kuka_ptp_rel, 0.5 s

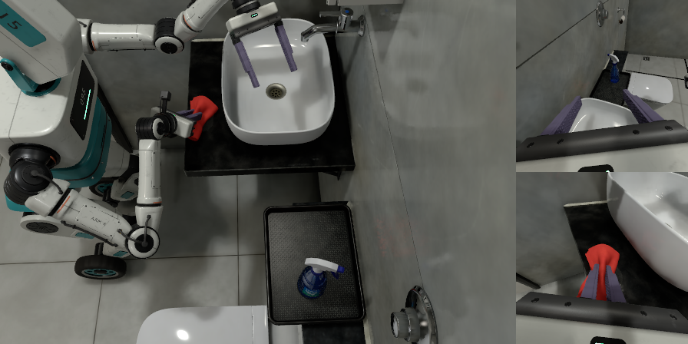R joints 51 21 -61 124 -135 75 23, 408 97 779, 35 65 -68, 88 -48 0, 16. L joints 85 -1 -6 56 50 -101 147, 655 20 1047, 35 -71 -62, -90 -44 0, 100. Torso joints 172. Camera 601 -725 1912, 0 47 -88, 100 -3 -2

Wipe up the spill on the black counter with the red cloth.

R: PTP_REL {A1 0.50, A2 -1.02, A3 0.32, A4 -2.85, A5 -0.94, A6 -0.32, A7 0.52}
R: GRIP(8.7)
